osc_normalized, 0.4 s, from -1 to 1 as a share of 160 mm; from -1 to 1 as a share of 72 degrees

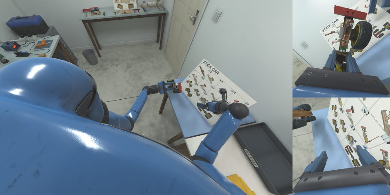R 556 -160 961, 48 31 -82, 62 -78 7, 93. L 623 97 918, 67 -74 6, -48 -50 -72, 32. Base. Camera 88 35 1556, 43 26 -86, 52 -86 0

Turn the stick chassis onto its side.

[-0.133, -0.563, 0.100, 0.092, -0.100, -0.134, -0.98, -0.336, -0.043, 0.054, -0.356, 0.369, -0.017, 1.00, 0.000, 0.000, 0.000]
